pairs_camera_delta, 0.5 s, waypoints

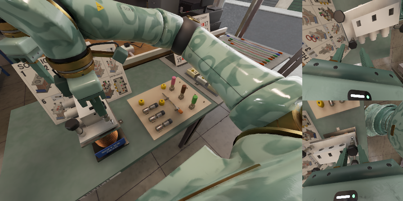R -139 16 311, 0 64 77, 54 64 -54, 30. L -309 -85 370, 0 64 77, 4 77 -64, 46. Base. Camera 517, 0 -65 -76

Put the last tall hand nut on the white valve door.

R: position x=+9 y=+5 z=+14 rotation rx=-0.6 ry=-1.2 rz=-1.3 grip=-30 | L: position x=+0 y=+0 z=+0 | base forward=+0 left=+0 turn_left=+0.0
